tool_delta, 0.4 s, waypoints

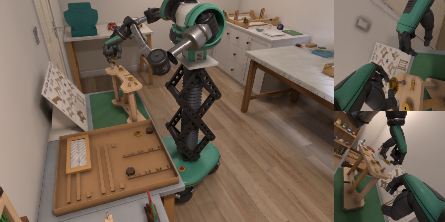R -339 522 1383, -5 89 -44, -16 -45 -88, 34, tips 15 22 124, 24 71 125, 7 71 126, -10 41 66, -22 39 60. L -305 463 1247, -7 93 -36, 98 0 -19, 10, tips 18 -29 107, 18 -63 108, 6 -44 67, -10 -42 59, -22 -41 54. Base. Camera 750, 0 54 84, 100 0 0

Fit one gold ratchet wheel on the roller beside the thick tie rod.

R500501500500500500501t500500500i499501500m500500499r500500500l501501499 L507500515500501500496t500498499i500505498m500500499r500499499l501500500 B500501500
